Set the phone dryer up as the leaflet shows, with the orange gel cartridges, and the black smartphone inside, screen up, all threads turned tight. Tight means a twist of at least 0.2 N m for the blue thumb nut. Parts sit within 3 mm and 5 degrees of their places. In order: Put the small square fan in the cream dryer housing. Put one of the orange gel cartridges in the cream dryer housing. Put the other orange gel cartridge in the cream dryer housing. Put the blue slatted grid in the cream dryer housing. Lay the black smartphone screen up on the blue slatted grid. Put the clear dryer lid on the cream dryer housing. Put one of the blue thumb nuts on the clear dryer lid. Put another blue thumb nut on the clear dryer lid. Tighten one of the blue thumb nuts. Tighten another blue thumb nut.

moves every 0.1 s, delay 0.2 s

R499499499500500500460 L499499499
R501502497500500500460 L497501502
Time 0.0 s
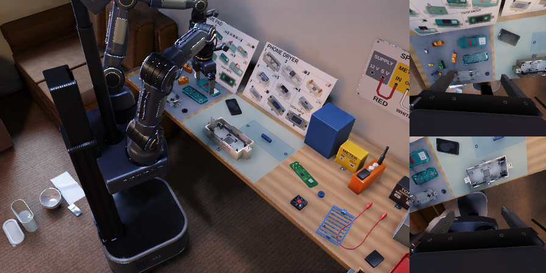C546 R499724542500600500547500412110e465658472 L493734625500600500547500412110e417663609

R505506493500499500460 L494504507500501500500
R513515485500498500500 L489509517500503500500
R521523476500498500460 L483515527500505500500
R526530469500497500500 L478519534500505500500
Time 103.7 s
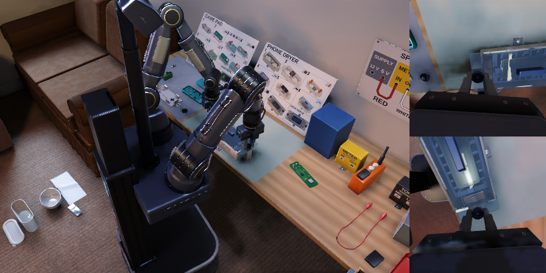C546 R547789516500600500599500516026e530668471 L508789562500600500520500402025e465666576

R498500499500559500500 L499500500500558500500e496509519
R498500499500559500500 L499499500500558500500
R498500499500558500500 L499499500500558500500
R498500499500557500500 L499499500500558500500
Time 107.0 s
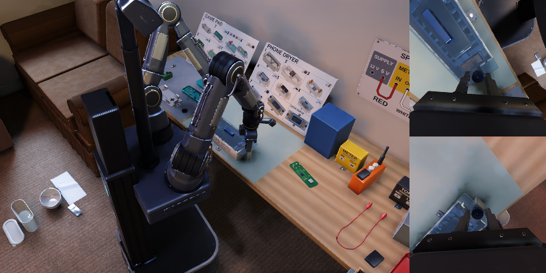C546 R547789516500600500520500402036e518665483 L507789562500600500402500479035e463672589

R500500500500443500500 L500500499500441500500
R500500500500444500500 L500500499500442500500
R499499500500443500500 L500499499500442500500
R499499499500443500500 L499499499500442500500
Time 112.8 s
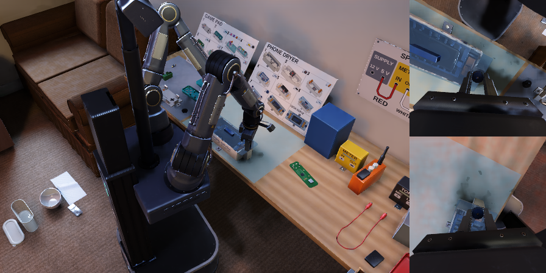C546 R547789516500600500463500407026e514665487 L507789562500600500412500547025e462675594

hold
hold
L500500500
hold
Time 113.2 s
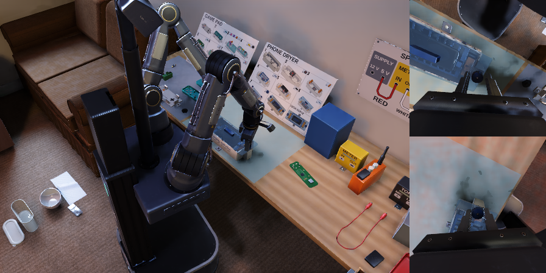C546 R547789516500600500462500407036e514665487 L507789562500600500412500548036e462675593

R499497499 L500497500
R499493499 L500492499
R499484499 L499484499
R499473500 L499473499
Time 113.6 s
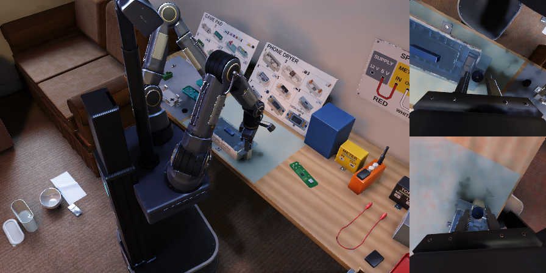C546 R547788516500600500462500408036e513665487 L507788562500600501412500548036e461674593

R499464500 L499465499
R499461499 L499461499
R500463499 L500463499
R500468499 L500468499
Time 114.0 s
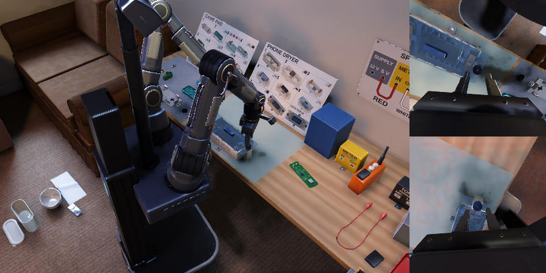C546 R547775516500600500462500408036e507659478 L507775562500600501412500548036e451669589

R500477500 L500478499
R500485499 L500485499
R499492499 L499492500
hold
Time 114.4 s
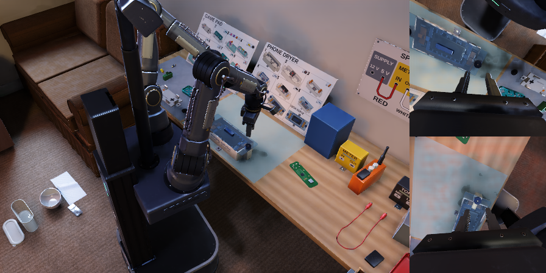C546 R547764516500600500462500408036e504657472 L507764562500600500412500548036e445665585

hold
hold
hold
L499499499
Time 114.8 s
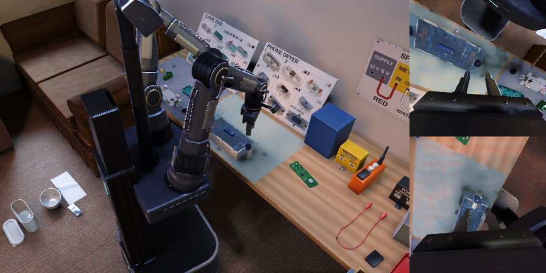C546 R547764516500600500462500408036e504657472 L507764562500600500412500548036e444665585

hold
L499499500
hold
hold
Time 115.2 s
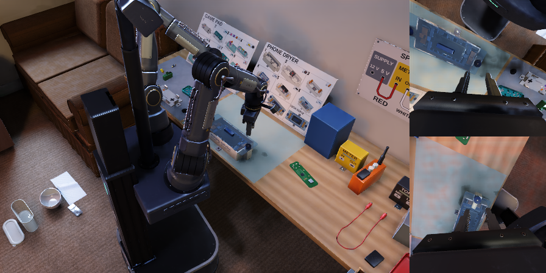C546 R547764516500600500462500408036e504657472 L507764562500600500412500548036e444665585

hold
hold
hold
hold
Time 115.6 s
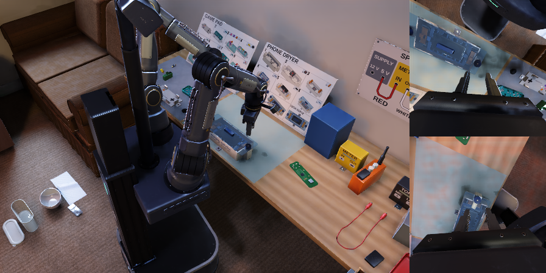C546 R547764516500600500462500408036e504657472 L507764562500600500412500548036e444665585

done
